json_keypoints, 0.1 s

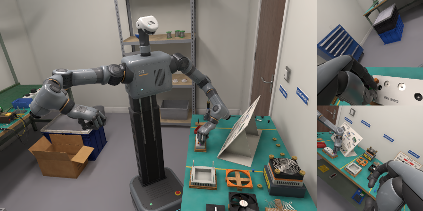R 499 -419 432, -12 15 -98, 43 90 9, 10, tips 17 28 108, 26 65 109, 6 44 75, -13 40 66. L 361 206 58, 2 -9 -100, -17 98 -9, 1, tips 17 -37 123, 24 -55 125, 6 -55 125, -14 -43 56. Base. Camera 1363 -476 910, -83 34 -44, 41 91 -8
{"right": {"points": [513.5, -437.1, 550.3, 492.7, -432.6, 431.2, 505.7, -405.4, 433.8], "thumb": [17.3, 27.7, 107.8], "index": [25.6, 64.8, 109.3], "middle": [5.6, 44.0, 74.7], "ring": [-13.1, 40.3, 66.4]}, "left": {"points": [358.4, 217.1, 177.7, 358.8, 216.5, 57.3, 362.5, 196.0, 59.2], "thumb": [16.8, -37.2, 123.2], "index": [24.2, -54.7, 124.8], "middle": [5.6, -54.6, 124.6], "ring": [-13.6, -43.1, 56.3]}, "base": [0.0, 0.0, 0.000]}

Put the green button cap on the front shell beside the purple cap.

{"right": {"points": [514.0, -437.0, 550.1, 493.2, -432.4, 431.1, 506.1, -405.5, 433.7], "thumb": [17.6, 27.6, 107.2], "index": [25.4, 64.8, 109.3], "middle": [5.6, 44.0, 74.3], "ring": [-13.2, 40.4, 66.2]}, "left": {"points": [358.5, 217.3, 176.5, 358.7, 217.5, 56.0, 362.7, 195.2, 58.1], "thumb": [16.8, -35.7, 123.2], "index": [24.2, -56.3, 124.8], "middle": [5.6, -56.1, 124.6], "ring": [-13.5, -43.1, 56.2]}}
